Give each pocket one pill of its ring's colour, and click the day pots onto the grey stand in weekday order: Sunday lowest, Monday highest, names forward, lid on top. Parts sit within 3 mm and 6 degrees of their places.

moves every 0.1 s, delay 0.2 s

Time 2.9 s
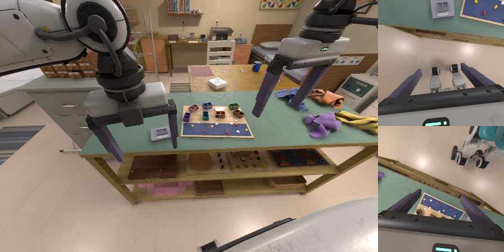C543 R564555326500600500405500470128e618496275 L474570301500600500595500530128e406513270 E482543

hold
B504500503
B515500511
B530501522
B544501532
R498501503 B553502539
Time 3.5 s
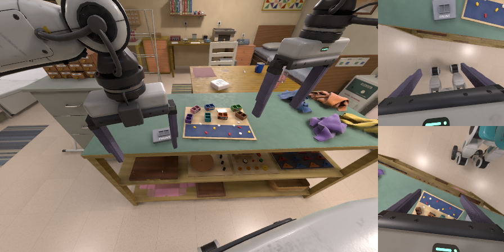C543 R564555326500600501405500470128e619497273 L474570301500600500595500530128e406513271 E482543

B557502542
R499500500 L499500500 B557502543
B554502540
B546502534
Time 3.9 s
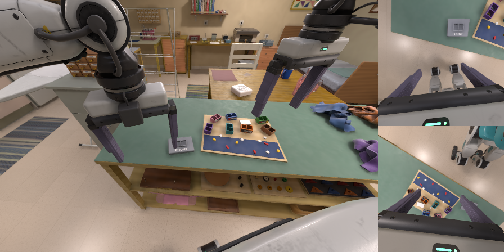C543 R564555326500600500405500470128e620496270 L474570301500600500595500530128e408513269 E482543

B533501525
B519500515
R502499497
hold
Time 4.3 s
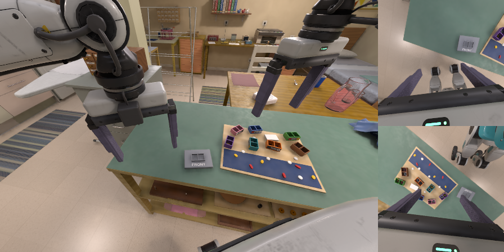C543 R564555326500600499405500470128e618496274 L474570301500600499595500530128e406513270 E482543

hold
hold
hold
hold
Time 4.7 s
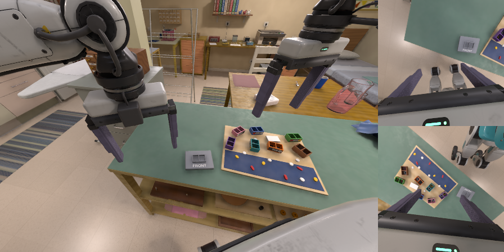C543 R564555326500600500405500470128e618496275 L474570301500600500595500530128e406513271 E482543

hold
E495500
E474500
E443500
E414500
E401500
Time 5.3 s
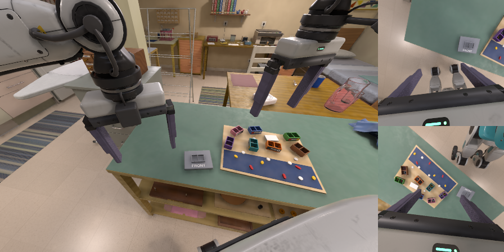C543 R561555328500600500406500467128e617496278 L471570300500600500594500533128e405513268 E481543

E408500
E436500
hold
hold
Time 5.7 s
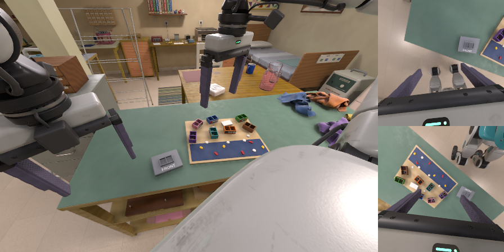C543 R520555344500600500425500434128e590496318 L447570284500600500575500566128e398513229 E458543

hold
hold
hold
hold
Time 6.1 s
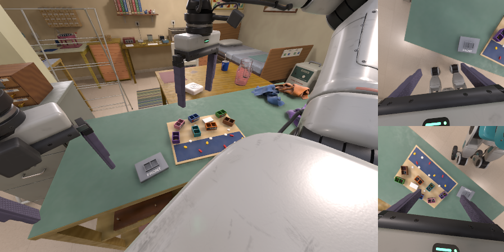C543 R506555345500600500433500426128e579496328 L441570278500600500567500575128e399513217 E452543

hold
R501500501
R504499505501503500500
R509499511501506501500
R515498518502509502500
R521499524502513503500e517513497
R525501527502516503500e519516496
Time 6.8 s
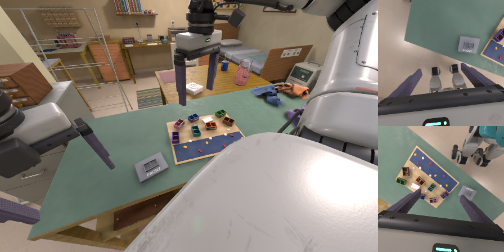C543 R508554348499600501430500429128e581498328 L441570278500600500567500575128e399513217 E452543

R529504528502517503500e520523498
R531508529501518502500e519527500
R531512528500520502500e516530501
R529517526500520502500e513533502
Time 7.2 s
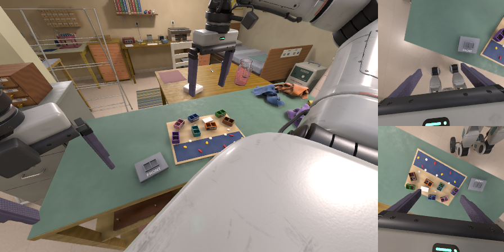C543 R517555358495600504418498443128e589506327 L441570278500600500567500575128e398513217 E452543

R525521524499519501500e509535504
R520524521497517500500e503536507
R514526517497516499500e498535509
R507526514497514498500e493531510
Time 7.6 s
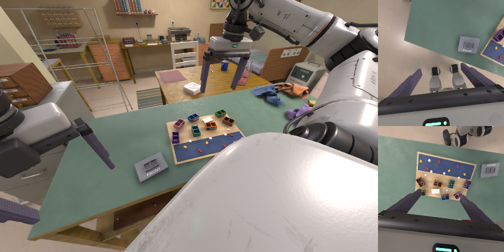C543 R531562371492600505404494473128e595521328 L441570278500600500567500575128e398513217 E452543

R502523512498512497500e490528511
R497521510498509497500e486524511 Le500499499
R493517509499507497500e485519511
R491512507500506497500e485516510
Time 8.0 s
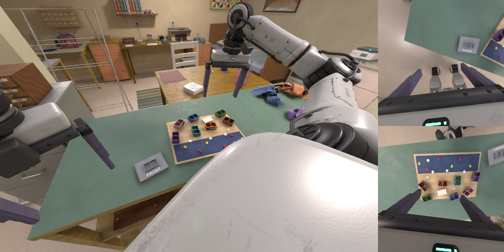C543 R535573377495600501400495495128e592535333 L441570278500600500567500575128e398513217 E452543

R492509505500505497500e487511508
R494506504500503498500e490506506
R496503503500502499500
R498501501
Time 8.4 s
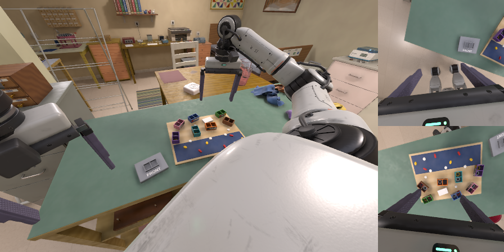C543 R532579380499600500400499504128e586543337 L441570278500600500567500575128e399513217 E452543

hold
R500500500
hold
hold
hold
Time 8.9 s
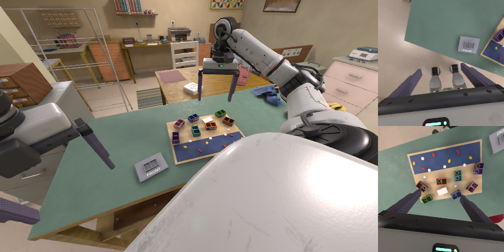C543 R531580381500600500400500506128e584544338 L441570278500600500567500575128e399513217 E452543

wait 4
R503504499500500500460 L499500498
R507510497500501500460 L497500494
R516521494500503500460 L492500485
R525533490500504500500 L488500477
R531540487500504500500e531447469 L486500472
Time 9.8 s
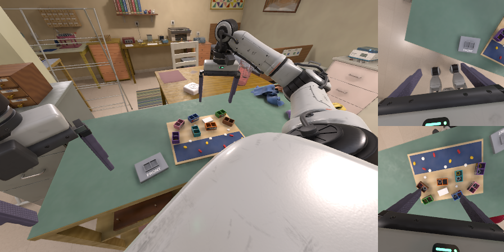C543 R532582381500600500400500507128e587542337 L441570276500600500567500574128e398513215 E452543

R534543486500505501500 L485500470
R533543487500505501500 L485500472
R529538489500505500500 L487500475
R519525492500503500460 L491500483
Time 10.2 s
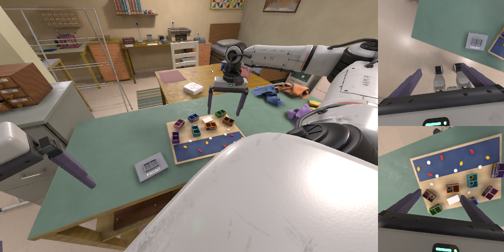C543 R545599375500600500401500513128e599522325 L435570265500600500567500574128e393514204 E452543

R510513496500501500460 L495500492
R503505499500500500460 L498500497
R501502500500500499470
hold
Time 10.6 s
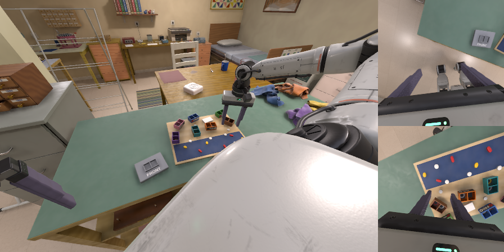C543 R554611372500600500402500518052e601516320 L431570257500600500567500575128e390516195 E452543

hold
R500506500
R500513500
R499518501
